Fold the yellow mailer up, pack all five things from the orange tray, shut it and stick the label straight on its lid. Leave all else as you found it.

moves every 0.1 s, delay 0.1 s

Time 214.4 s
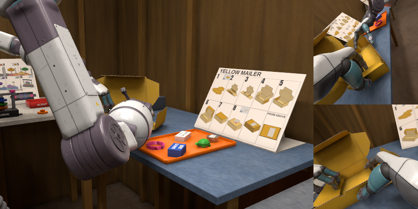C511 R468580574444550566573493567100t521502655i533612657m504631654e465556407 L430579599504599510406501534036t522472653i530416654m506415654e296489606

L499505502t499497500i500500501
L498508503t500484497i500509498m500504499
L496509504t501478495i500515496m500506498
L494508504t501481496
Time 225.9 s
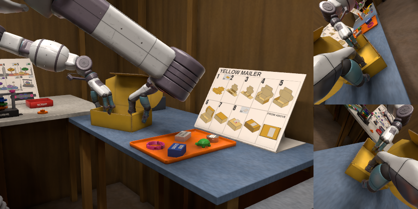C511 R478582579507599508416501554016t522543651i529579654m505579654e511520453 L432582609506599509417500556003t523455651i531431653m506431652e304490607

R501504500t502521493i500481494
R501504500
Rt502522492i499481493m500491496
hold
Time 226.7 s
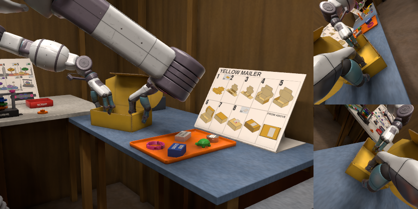C511 R479582579507599508416501554012t522544651i530577654m506577653e511520453 L432582609506599509417500556003t523455651i531431653m506431652e304490607

Rt503525490i499479491
R500504501 Lt505474490m500511493
R500505501
hold
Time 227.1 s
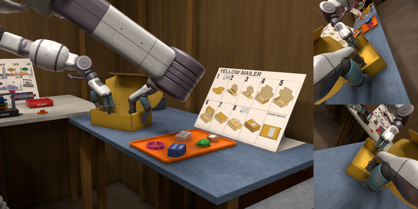C511 R479582579507599508416501554011t522545651i530576654m507577653e511520453 L432582609506599509417500556003t523455651i531431653m506431652e304490607

hold
hold
Rt503524491m500490495
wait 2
L500502500t504481494i499513495m501508496
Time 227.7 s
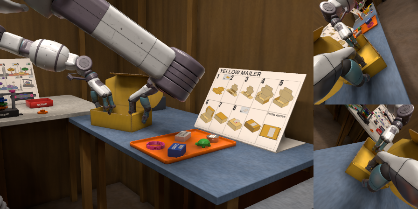C511 R479583579507599508416501554011t522545651i530576653m506576653e511520453 L432582609506599509417500556003t523455652i531431653m505431651e304490607

L500500500t501495499i499504499m500502499
L500500500t500501500i500499500m500499500
hold
Li500499500m500499500
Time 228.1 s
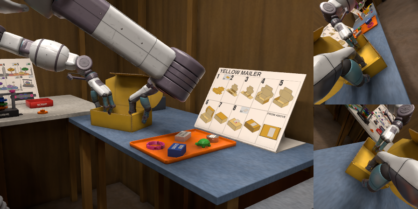C511 R479583579507599508416501554010t522545651i530575653m506576653e511521453 L432581609506599509417500556006t523457652i531430653m505430652e304490607

Lt500500499i500499500m500499500
Lt500502500i500497500m500496500
Lt500508500i500491500m500491501
Lt499512501i500488501m500488502
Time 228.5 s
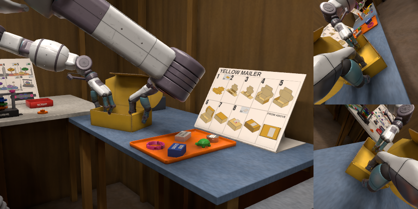C511 R479583579507599508416501554010t522545651i530575653m506576653e511521453 L432581609506599509417500556013t523460652i531426653m505426652e304490607

Lt499510501m500490502
L500501500t499505501i499494501
Lm500497501
hold
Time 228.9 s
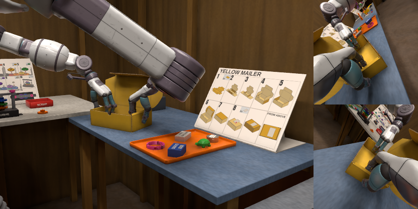C511 R479583579507599508416501554010t522545651i530575653m506576653e511521453 L432581609506599509417500555033t521469653i530416655m505416654e304490607

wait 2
L498478498
L496458494e489478504
L493455488e485476504
L489469481t500501500i500498500m500498500e484483501
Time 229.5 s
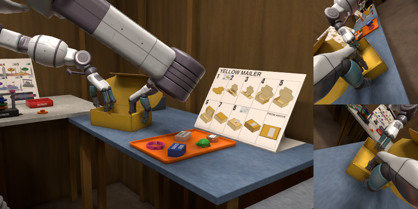C511 R479583579507599508416501554010t522546651i530575653m506576652e511520453 L431570608507599510417500555033t521469653i530415655m505415654e299482608

L490483478499494501500t500505500i500495500m500495500
Rt504522492m500490496 L494488479499487500500t500508500i500492500m500492500
L497494477498485500500t500511500i500490500m500490500
L500494477498485500500t500511500i500489500m500489500
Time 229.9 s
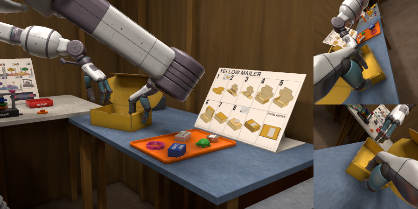C511 R479583579507599508416501554009t522546651i530575653m506575652e511521453 L427562600505599510412500547042t521473653i530411655m505411654e294479608

L506496478498484500500t500511500i500489500m500489500
L511498480497484500500
L513499481497485499500e508508500
L513499481497485499500e508510500
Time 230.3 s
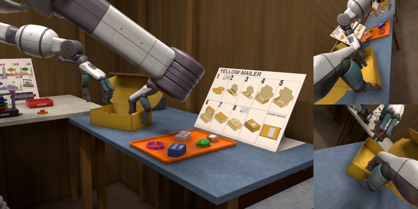C511 R479583579507599508416501554009t522546651i530575653m506575652e511521453 L429561590503600507403501525067t521486653i530398655m505398654e293480607

L513498481497485498500
L514499481497485498500
L514499481497485497500
L514500481497484497500
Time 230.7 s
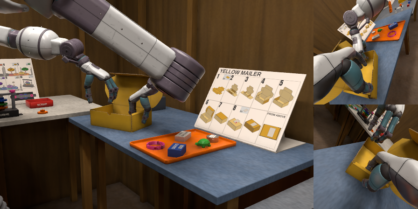C511 R479583579507599508416501554009t522546651i530574653m506575652e511521453 L436560580504600502400504500070t521487653i530397655m505397654e298489606

L514500482497484496500
L515500482497485495500
L514501482497485494500
L515502481497485494500e511528489
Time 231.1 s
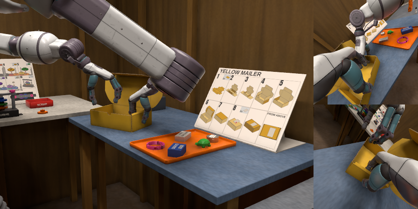C511 R479583579507599508416501554009t522546651i530574653m506575652e511521453 L442559572510600499403509476070t521487653i530397655m505397654e302500603

L516503482497485493500e513529488
L518504483498485493500
L518507484498485493500
L519507485499485492500
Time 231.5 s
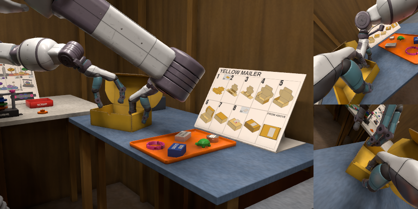C511 R479583579507599508416501554009t522546651i530574653m506575652e511521453 L450560565520598497412516455070t521487653i530397655m505397654e308514597

L519509486500484492500
L519509486500484492500
L520509486500484492500e522536473
L521510488501484491500e523534472
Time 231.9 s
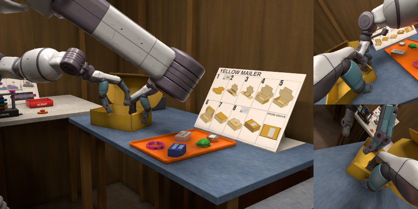C511 R479583579507599508416501554009t522546651i530574653m506575652e511521453 L457563560530595501426524437070t521487653i530397655m505397654e314526589

Rt505522492m500490495 L521513492501483491500e523533470
L519515495501484493500
L512510498501490496500
hold
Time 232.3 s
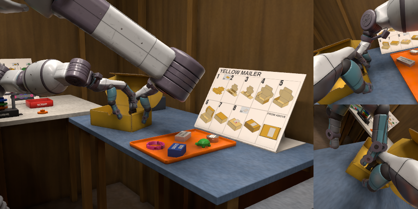C511 R479583579507599508416501554008t522546651i530574653m506575652e511521453 L467567556541591510448532421069t521487653i530397655m505397654e325541575

Lm501499500
hold
L501503501
L501508502
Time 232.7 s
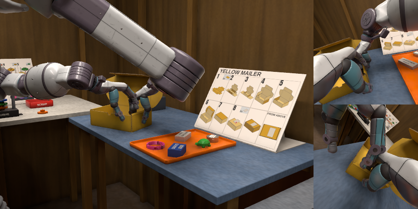C511 R479583579507599508416501554008t522546651i530574653m506574652e511521453 L467568556541590511450533420070t521487653i530397655m506397654e325541575

L500513504
L500513505
Rt504523492i499480493m501488495 L500511504m499499501
L501511503
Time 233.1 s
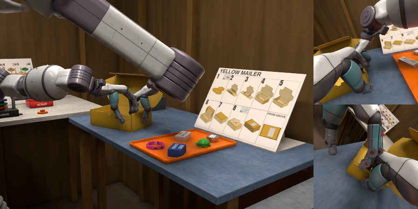C511 R479583579507600507416502554006t522546651i530572652m506573651e511521454 L467571557542590513450535421070t521487653i530397655m507396654e324543574

L501512502m498500501
L501514502
L501516502m498501501
L501516503m497502501e499499502
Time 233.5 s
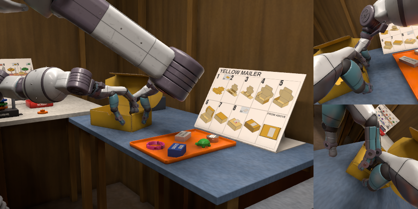C511 R479583579507600507416502554004t522547651i530571653m506572652e511520454 L467572557543589515450537421071t521487653i530397655m507395654e323543573

Le500498503
Lm497504502
Lm497504502
Rt505520492i500486493m500493496 Lm497505502
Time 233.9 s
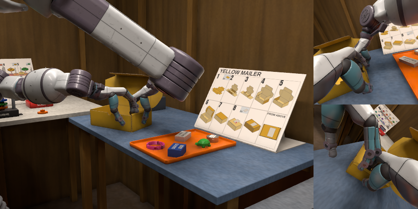C511 R479583579507600507416502554004t522547651i530570653m506571651e511520454 L467572557544589515450538422071t521487653i530397655m506394653e323543573

R499501500502499501500t504516495i500489495m500494497 Lm497505503
Rt504513496i500491496m500495497 Lm497506503
Rt503510497i499492497m500496498
Rt503509497i499493497
Ri499494498m501497499 Lm497506502
Rt503509497i500495498
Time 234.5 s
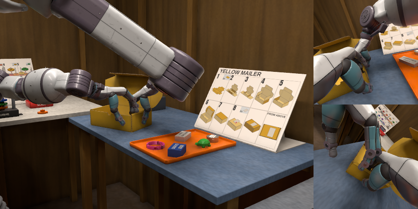C511 R479583579507599507416502554005t521546651i529570652m506571651e511521454 L467572557544588515450538422071t521487653i530397655m506395654e323543573

Rt503510497i500494498m501496498 Lm497506502
Rt503510498m500496498 Lm497506502
Rt503509498 L501516503m497507502
hold
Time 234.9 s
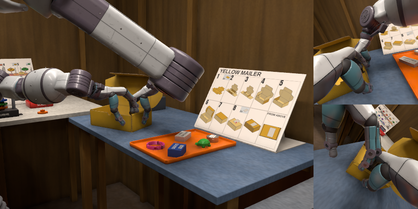C511 R479584579507600507416502554005t522545652i529570653m506571651e511521454 L467572557544588516450538422070t521487653i530397655m506396655e323543573

Rt503510497
Ri500494498
Lm498506501
hold
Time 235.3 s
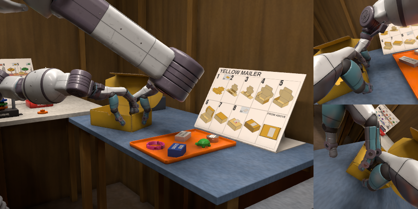C511 R479584579507600507416502554005t522545652i529570653m506571651e511521454 L467572557544588516450538422070t521487653i530397655m505396655e323543573

hold
Rt503513496i500492497m500495498 L501501503m499506501
Rt502514496i500491497 L499488502e503493508
Rt501505499i500497499m500498499 L493479498e499491510
Rt500499500i500501500m500501500 L486478494e494493507
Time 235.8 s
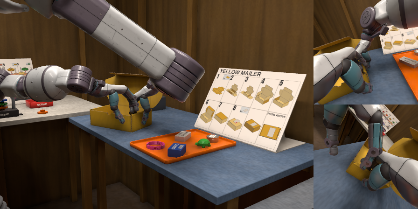C511 R479584579506599508416501554005t522546652i530571653m506571652e511521453 L466567557542590513450535421067t521487653i530397655m504402656e324541575

L488488494m501497499
Rt500499500i500501500m500501500 Lm502495499
Rt500499500i500501500m500501500
Rt500497500i500503500m500503500
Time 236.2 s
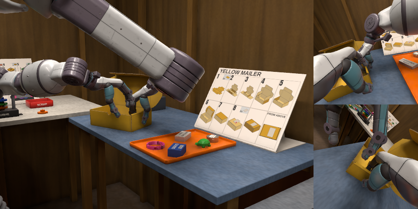C511 R479583579506599509416501554009t522543652i530573653m506573652e511521453 L463564556541590511449533420069t521487653i530397655m506398655e322541576

Rt500491500i500508500m500508501 L501501499500500500500
Rt500491501i500509501m500509502
Rt500493501 L499501499
hold
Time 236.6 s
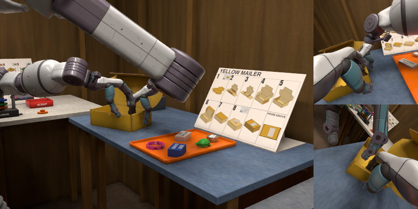C511 R479583579506599509416501554027t521535653i530581654m506582654e511521453 L463564555541590511449533420070t521487653i530397655m506397655e322541576

Rt500498500i500502501m500501501
hold
R500501499
R499501498 L500502500
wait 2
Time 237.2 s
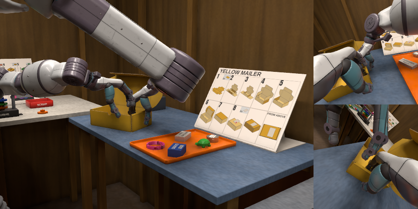C511 R479583579506599509416501554030t521533653i530583655m506583655e511521453 L463564556541590511449533420070t521487653i530397655m506397655e322541576

hold
R499479498 L490495504499507503500t500496500i500503500m500504500
R498458496 L480489509498514507500t500493500i500507500m500507500
R499448492 L475484513498517508500t500489500i500510500m500510500e470460534
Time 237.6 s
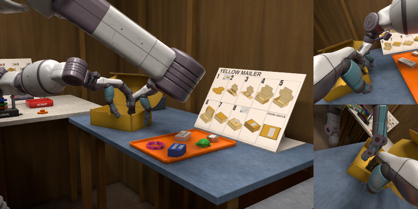C511 R478581578506599508416500553030t521533653i530583655m506583655e512520452 L462564556540591509446532422069t521487653i530397655m506398655e320539578

R500455484 L474486513498517508500t500489500i500511500m500511500e471458533
R510468472 L477487516498517509500t500490500i500511500m500512500e473457530
R517483460500499500500t500498500i500501500m500502500 L479489517499517509500t500491500i500511500m500512500e475457526
R522494453501497500500t500495500i500505500m500505500 L482492521499516508500t500491500i500511500m500507500e477457524
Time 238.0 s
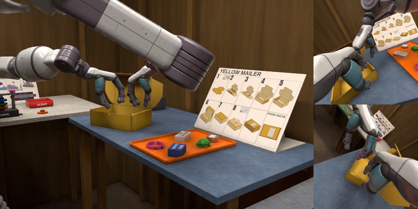C511 R481561569507599509415501553030t521533653i530583655m506583655e518510441 L450558563528596498423522440041t521473653i530412655m506413655e305518594

R523497452502495500500t500492500i500508500m500509500 L483494523500516508500t500490500i500506500m500506500
R522499452502494499500t500489500i500511500m500510500 L483494526501516508500t500497500i500505500m500504500
R523498453502495499500t500489500i500511500m500511500e506473452 L484494527501516507500t500496500
R523499453502495499500t500490500i500509500m500509500e504470452 L484495526502515506500t500498499i500503499m500502499
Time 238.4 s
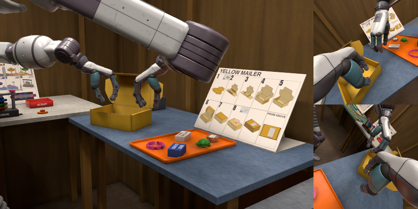C511 R490559549508599513412500547049t521524653i530593655m506593655e522501419 L442555572516599495409513460024t521465653i530420655m506421655e298501601

R523499453503494499500e502469454 L484495525502515505500t501489497i500508498m500504498
R523500452502494499500 L483495524503515504500t500498500i500501500m500500499
R523499452502495499500 L483495525503515503500t500496499i500503499m500502499
R523498453502495499500 L483495525503515502500t499504502i500496501m500498501
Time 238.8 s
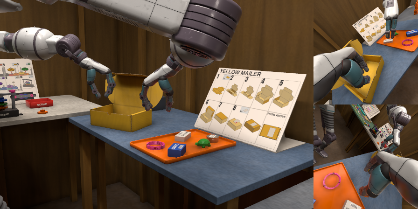C511 R500558529508598518408500540064t521516653i530600655m506600655e522486399 L435553583509600497402508482014t522459652i530425654m506423654e291488604

R522499453502495499500 L483496526503514502500
R522500453502494499500 L482497525504514501500
R522500455503494499500 L482496524503515499500t500501500
R520507460502495499500 L480497524503515498500
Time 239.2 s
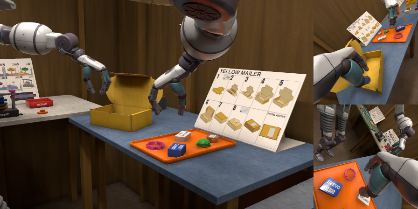C511 R509558511509597523406500534064t521516653i530600655m506600655e521472388 L428552592507600501400507501019t521462654i530422654m506422654e286482605

R516514467502495499500 L479497524503515498500e483485497
R509512482 L479498523502515497500e484489496
R504505494 L479499523502515497500
L478499523501515496500
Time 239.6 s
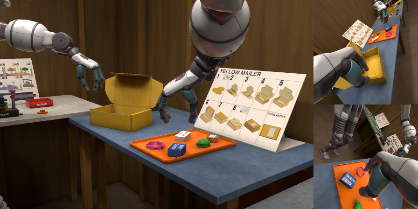C511 R515561497508596527404500527064t521516653i530600655m506600655e519459381 L418550603513599503404511527020t521462653i530422654m506422654e276475602

L477499523501515496500
L476499522500516496500
L478499520500515496500
L487500512500509498500
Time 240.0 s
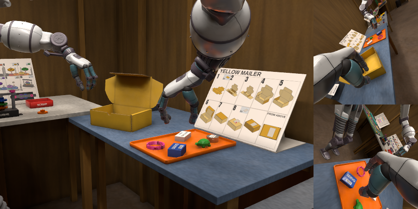C511 R515561497508596527404500527064t521516653i530600655m506600655e519459382 L409549613520598501414517548020t521462653i530422654m506422654e271478599

L496501504
R500500500
hold
hold
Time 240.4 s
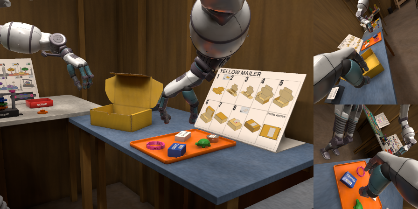C511 R515561497508596527404500527064t521516653i530600655m506600655e519459382 L407549615521598500417518552020t521462653i530422654m506422654e271478599

hold
hold
R500499500 L499500501
hold
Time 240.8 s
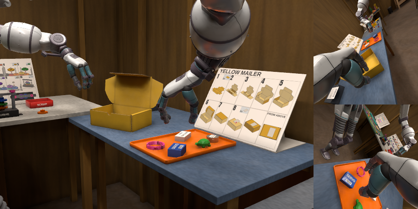C511 R515561497508596527404500527064t521516653i530600655m506600655e519459381 L407549615521598500417518552020t521462653i530422654m506422654e271478599

hold
hold
R496519493500503500500t500501500
R492539486500506500500
R492548485500506500500
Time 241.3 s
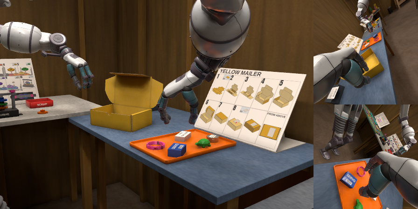C511 R514567495509596526405501530064t521516653i530600655m506600655e519460381 L406549615521598500417518552020t521462653i530422654m506422654e271478599

R495545490500505500500
R497535494
R499522498 L500501500
R500511500
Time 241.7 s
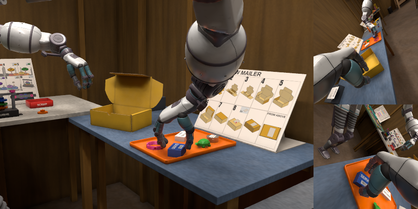C511 R512584492510596526407500536063t521517653i530600655m506600655e518467382 L407549615521598500417518552020t521462653i530422654m506422654e271478599

R500507499
hold
R500501500
Rt500502500i500498500m500498500
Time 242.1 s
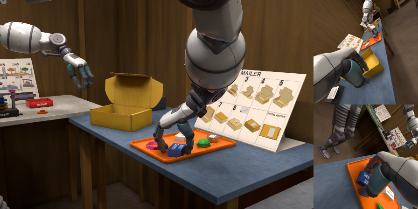C511 R512586492510596526407500536063t521517653i529600655m506600655e518468382 L406549615521598500417518552020t521462653i530422654m506422654e271478599

Rt500505500i500495500m500495500
Rm500495500
R500501500t500505500i500495500m500495500
Rt500504500i500495500m500495500
Ri500494500m500495500
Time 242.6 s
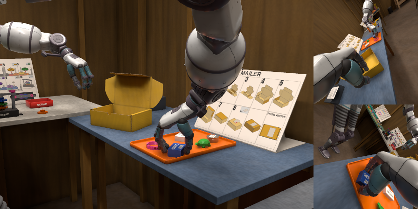C511 R512586492510596525407500536054t521521653i529596655m506595655e518469382 L406549615521598500417518552020t521462653i530422654m506422654e271478599

Rt500503500i501494500m500495500
Rt500503500i501494500m500495500
Rt500504500i500494500m500495500
Rt500499500i500493500m500499500
